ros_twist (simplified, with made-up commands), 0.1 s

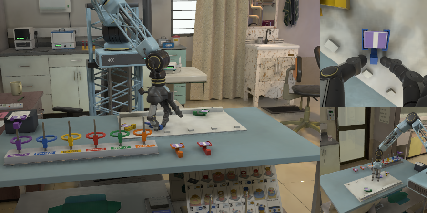R 661 72 31, -2 3 -100, -63 78 4, 27, tips 0 -26 176, 30 125 157, 0 24 178, -30 123 159. Base. Camera 2092 -330 524, -93 26 -27, 27 96 -1

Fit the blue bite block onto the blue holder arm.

twist: {linear: {x: 0.000, y: 0.000, z: 0.000}, angular: {x: 0.00, y: 0.00, z: 0.00}}
gripper: {position: 0.028}
thumb: {thumb_x: 0.000, thumb_y: 0.000, thumb_z: 0.000}
index: {index_x: 0.000, index_y: 0.000, index_z: 0.000}
middle: {middle_x: 0.000, middle_y: 0.000, middle_z: 0.000}
ring: {ring_x: 0.000, ring_y: 0.000, ring_z: 0.000}
cmd_vel: {linear: {x: 0.000, y: 0.000}, angular: {z: 0.00}}
